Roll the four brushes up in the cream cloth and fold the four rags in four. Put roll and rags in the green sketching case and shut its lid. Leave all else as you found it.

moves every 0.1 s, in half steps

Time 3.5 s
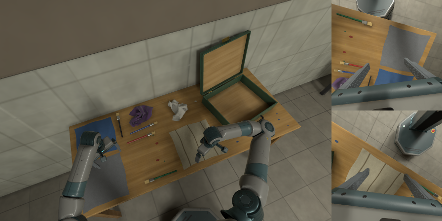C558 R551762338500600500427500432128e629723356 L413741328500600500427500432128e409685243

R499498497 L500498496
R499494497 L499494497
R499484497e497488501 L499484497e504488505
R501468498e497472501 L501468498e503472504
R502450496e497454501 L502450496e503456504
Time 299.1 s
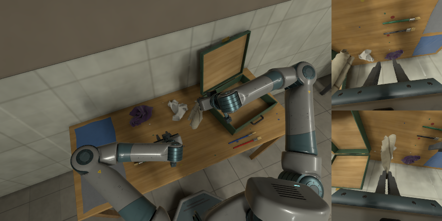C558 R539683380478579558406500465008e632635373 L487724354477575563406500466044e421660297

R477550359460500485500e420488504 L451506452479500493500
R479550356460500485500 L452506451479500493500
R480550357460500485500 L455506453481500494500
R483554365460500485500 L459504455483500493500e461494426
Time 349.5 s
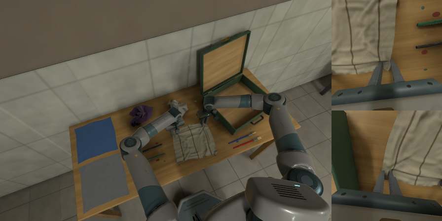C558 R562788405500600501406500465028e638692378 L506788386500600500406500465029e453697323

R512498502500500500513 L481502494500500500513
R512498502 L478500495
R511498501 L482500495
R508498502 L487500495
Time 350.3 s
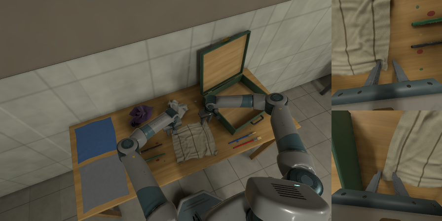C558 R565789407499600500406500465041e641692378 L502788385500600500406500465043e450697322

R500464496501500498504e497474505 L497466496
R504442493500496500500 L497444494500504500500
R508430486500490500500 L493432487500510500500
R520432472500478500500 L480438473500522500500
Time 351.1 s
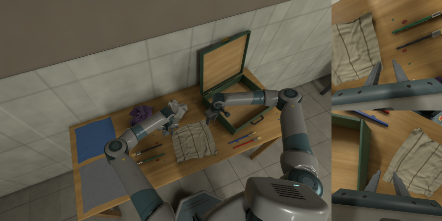C558 R572771398499600501418500442045e651682377 L495774377500600500400500490042e439688316

R543452442498454499500 L455468445498546499500
R543454442498454499500 L455468445500546500500
R542454443501454498500 L455466445499546502500
R543454442499454497500e545472481 L454468443499546502500
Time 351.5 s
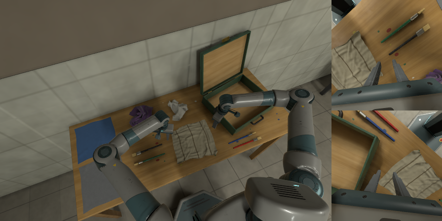C558 R579764388500600501436501423045e660678373 L488769368500600500401500517042e430684309

R543454442498454499500e546472479 L456468444499546502500
R549458445498454499500e550474475 L456472446498546499500e472482471
R554466447498454499500 L460476448498546499500e459480455
R567476457500454500500 L462486452498546499500
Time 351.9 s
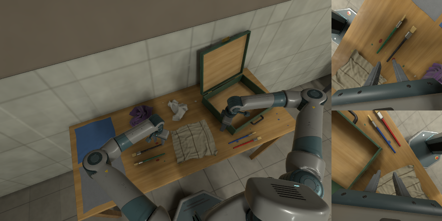C558 R588757380500600501459501409045e669673369 L481764359500600500409500542042e423680301

R578488463500454500497 L466494454500546500500
R584496468500454500500 L468500458500546500500
R587500470499454497500 L470504459500544500500
R587502470499454497500 L469504460500544500500
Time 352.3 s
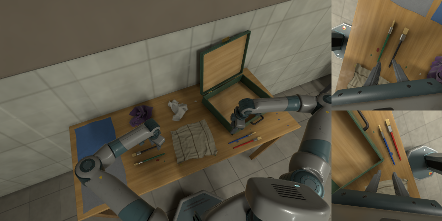C558 R601757375499600501485501401042e682673360 L476764352500600500423500564042e417679294

R587502470499456497500 L469504460500546500500
R588502468500456500500 L469504460500546500500
R590500469500454500500 L469504460500546500500
R590500469500454500500 L470504459498546499500
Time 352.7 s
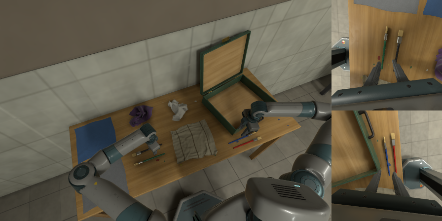C558 R616757370499600501511501401042e695674349 L471765346500600500443500582042e413679288

R587500470501454498500 L471502461500544500500e482494467
R576502473501460498500 L474502465500540500500
R562500479501468498500 L477502471500532500500
R540500485498480499500 L486502481500520500500
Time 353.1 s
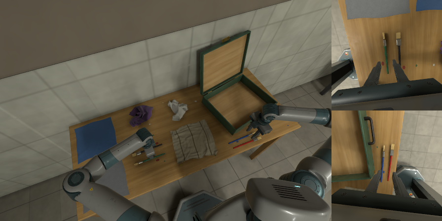C558 R628758367499600501532501405042e706675336 L467766341500600500462500593042e410678281

hold
L497500496500504500500
hold
hold
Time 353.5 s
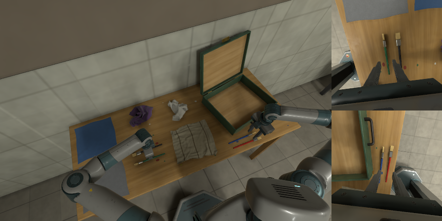C558 R630758366500600500535500406042e707675333 L466766340500600500465500594042e409678280

hold
R512510502503500499505 L487506499500500500509
R525524509503500499516 L471514502500500500529
R543544517 L450526509
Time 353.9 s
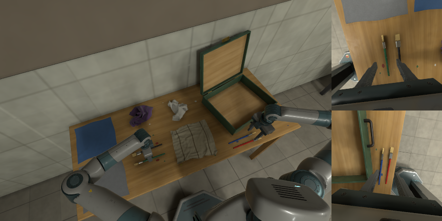C558 R632760367500600501535501406058e708676332 L464768341500600500465500594071e409679280

R555556524500500500510 L436534513500500500520
R563564526 L428540515
R563566526500500500503 L429542513500500500505
R550564521 L442544509
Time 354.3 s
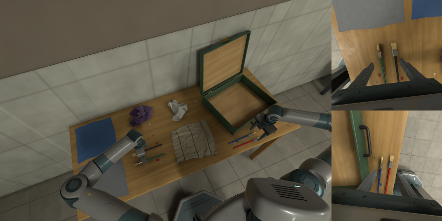C558 R642771372500600500535500406071e711678328 L452774343500600499465501594097e407682276

R533560514 L459542505
R519554506 L477542501e502514501
R508552502 L488542498
R503550499 L494542499
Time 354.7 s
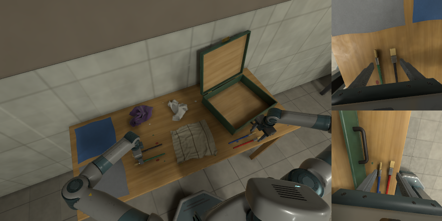C558 R645781373500600500535500406071e710679328 L448782344500600499465501594097e407685275

R501548498 L496540498
R501542498 L497536496
R501532498 L497528496
R499520497 L497516496
